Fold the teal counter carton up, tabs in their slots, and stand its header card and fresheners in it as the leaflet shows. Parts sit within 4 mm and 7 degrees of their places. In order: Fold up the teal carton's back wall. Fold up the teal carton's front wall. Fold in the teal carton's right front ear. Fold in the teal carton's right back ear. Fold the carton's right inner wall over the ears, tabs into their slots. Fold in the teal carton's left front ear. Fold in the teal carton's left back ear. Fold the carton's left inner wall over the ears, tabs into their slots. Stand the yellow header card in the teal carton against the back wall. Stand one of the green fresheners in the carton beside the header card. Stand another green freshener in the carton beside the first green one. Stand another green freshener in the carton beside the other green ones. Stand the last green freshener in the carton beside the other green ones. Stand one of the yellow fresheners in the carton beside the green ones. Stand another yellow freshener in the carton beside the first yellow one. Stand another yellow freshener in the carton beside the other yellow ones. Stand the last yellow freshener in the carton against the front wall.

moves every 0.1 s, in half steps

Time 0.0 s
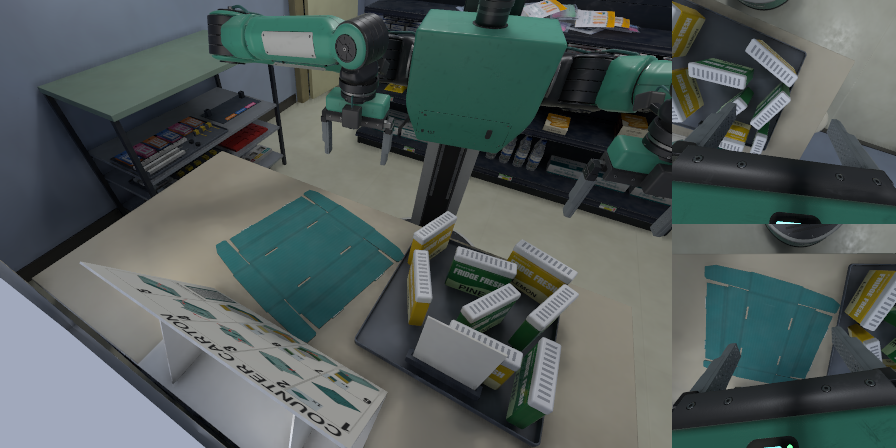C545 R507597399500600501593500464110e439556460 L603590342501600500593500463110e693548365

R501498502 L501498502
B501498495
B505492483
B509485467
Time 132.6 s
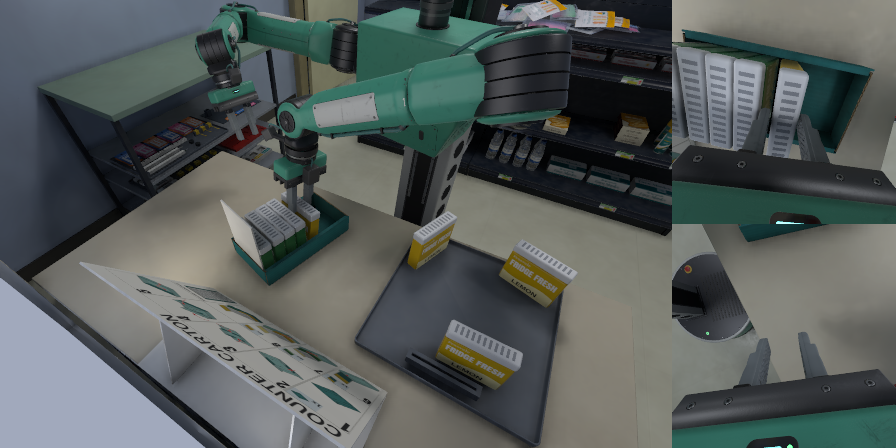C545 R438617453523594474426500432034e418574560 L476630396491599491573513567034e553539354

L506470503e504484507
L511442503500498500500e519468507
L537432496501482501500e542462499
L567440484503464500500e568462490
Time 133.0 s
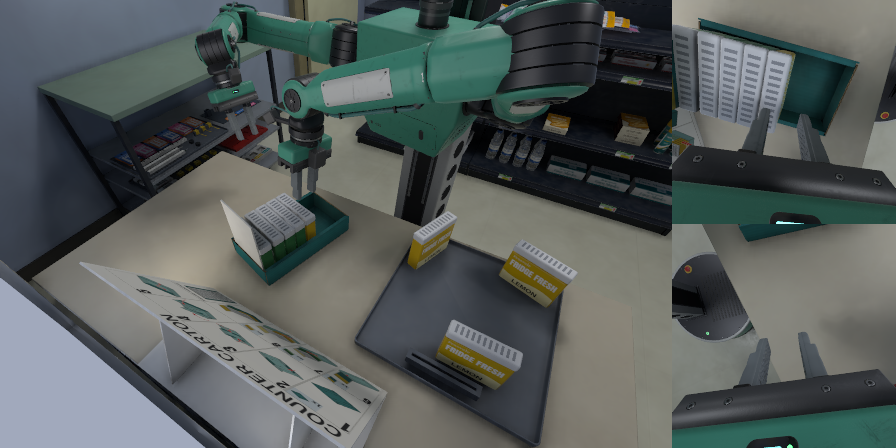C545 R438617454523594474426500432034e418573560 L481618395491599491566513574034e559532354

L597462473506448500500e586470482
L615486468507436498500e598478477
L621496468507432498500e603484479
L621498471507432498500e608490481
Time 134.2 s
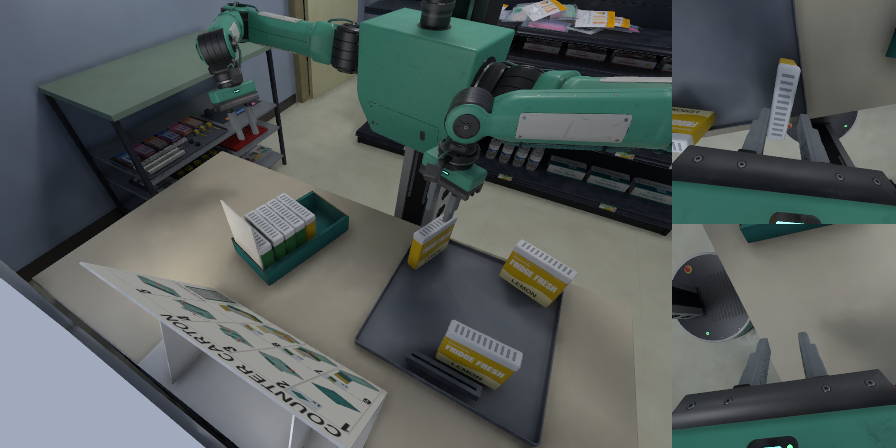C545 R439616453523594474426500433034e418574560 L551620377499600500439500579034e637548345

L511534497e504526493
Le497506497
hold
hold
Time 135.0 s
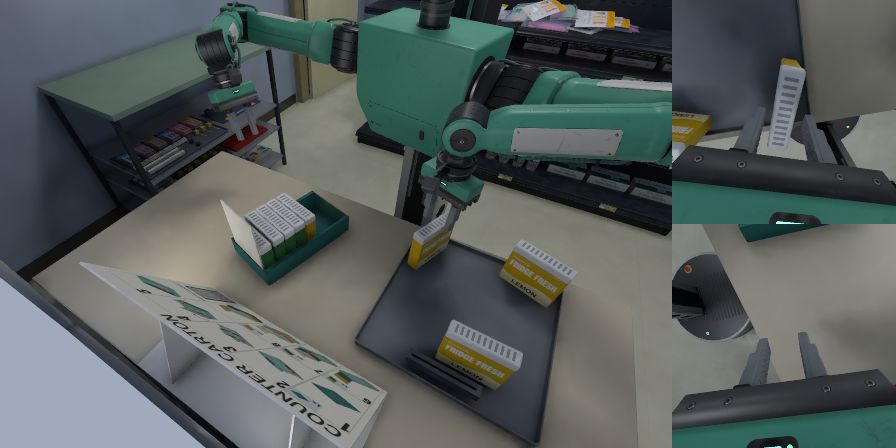C545 R438617453523594474426500432034e418574559 L551624377500600500440500580045e637551344

L501518501
L501520501
L501518501
L501512501e494514495
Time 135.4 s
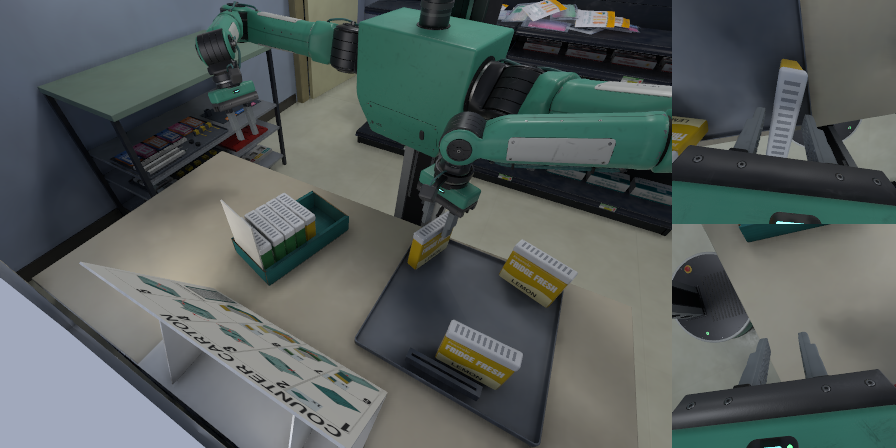C545 R439617453523594474426500432034e418574559 L551629377500600500441500580045e636553343

L501506501
hold
hold
hold
L501498501500500500460
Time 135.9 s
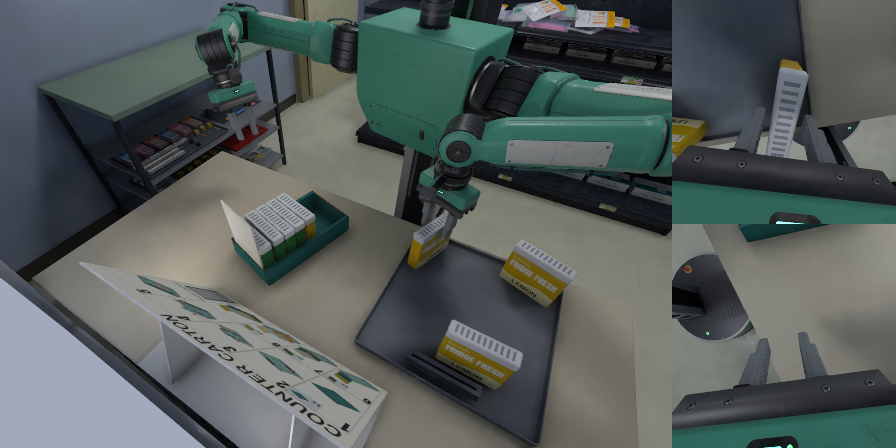C545 R439617453523594474426500432034e418574559 L551629377500600500441500580045e636554342

L503498500500500500460
L503500500500500500460
L501500501500500500490
L501500501500500500490
L501500501500500500490
L501496501
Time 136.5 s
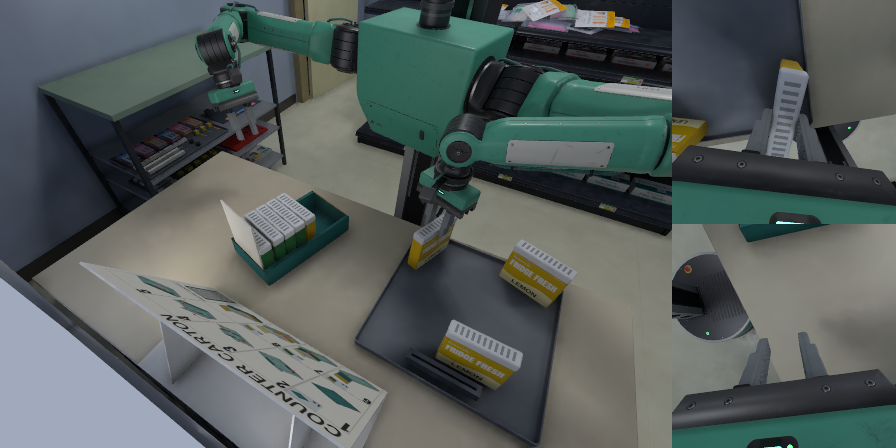C545 R439617453523594474426500432034e418574559 L551629377500600500441500580029e636554342

L501492501
L501470501
L501434501
L501402501
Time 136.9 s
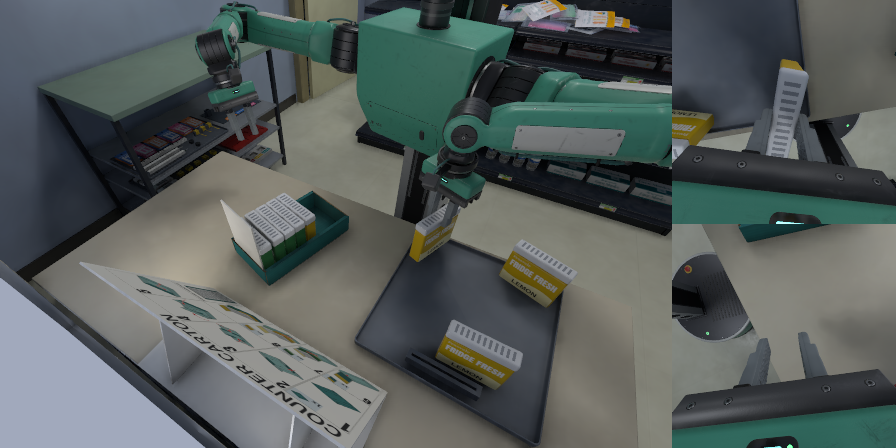C545 R439617453523594474426500432034e418574559 L551619377500600500440500580029e637553343

L500384503e512460519
L482388502500516500500e486448515
L449410501500546500500e446444502
L418444500499572499500e413450487
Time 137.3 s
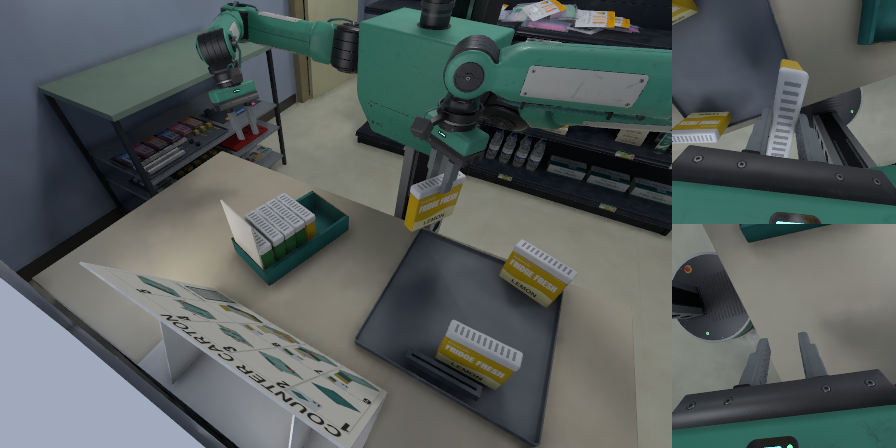C545 R439616453523594474426500433034e418574559 L544598377500600500461500592029e634542346

L398480497500590500500e388466482
L388502499500600500500e381484478
L387508498500602503500e379496482
L388508502500598503500e382504488
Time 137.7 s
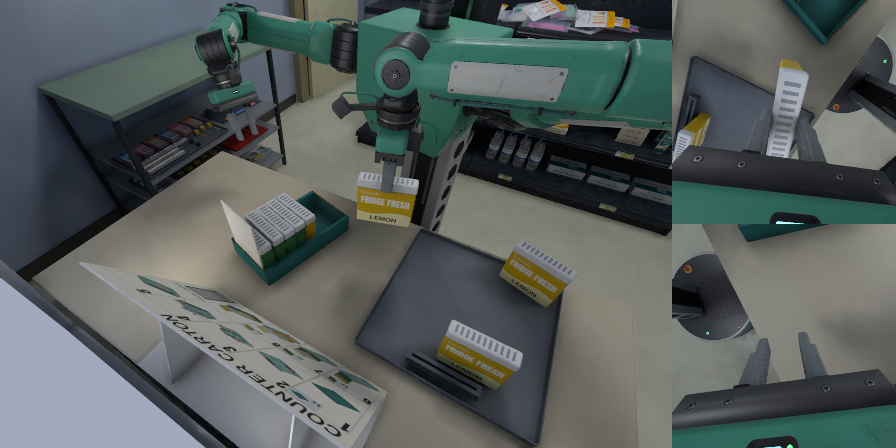C545 R438617453523594474426500432034e418573559 L519598376501600500535499594029e608537342

L389512510500592503500e380512494
L392522530499574501500e377512502
L404532555499542501500e380508513
L414538573500518503500e385506523
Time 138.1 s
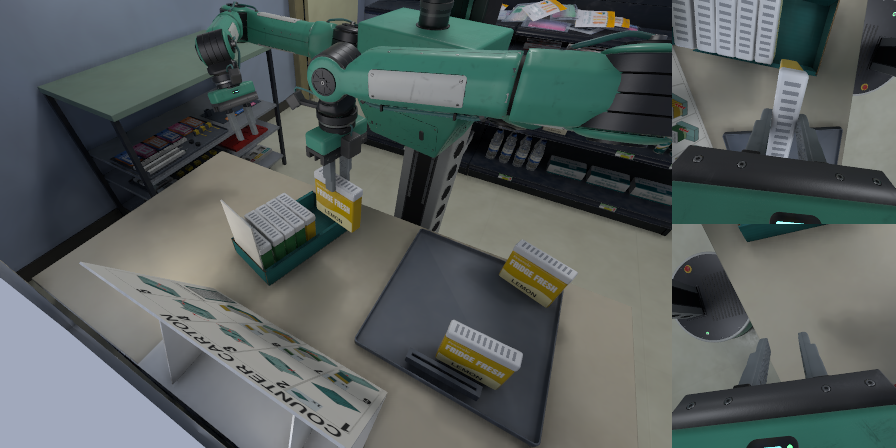C545 R438617453523594474426500432034e418574560 L496604385501600500573499568029e581539343

L422542580e389506530
L434540575
L449530559
L469518536
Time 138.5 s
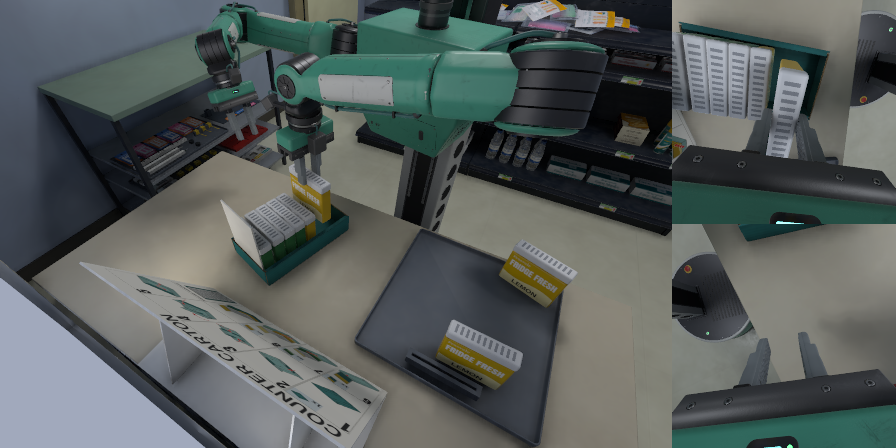C545 R438617453523594474426500432034e418574560 L481612400500600500574500567029e560540349

L491506516
hold
hold
hold
